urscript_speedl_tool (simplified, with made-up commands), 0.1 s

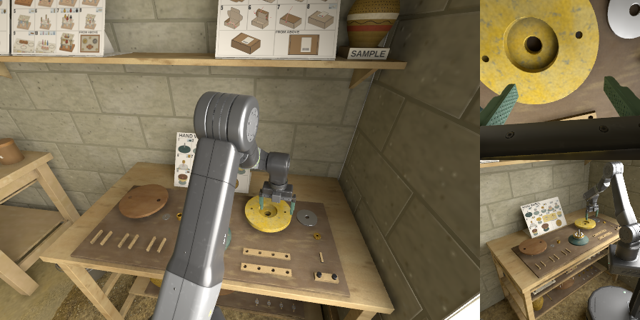R 149 608 579, 5 100 1, 96 -5 -28, 110. Base. Camera 730, 0 54 84, 100 0 0

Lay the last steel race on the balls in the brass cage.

speedl(in_tool([0.135, 0.194, 0.065, 0.04, -0.07, 0.66]), a=5)
rq_move(0)
set_base([0.000, 0.000, 0.00])
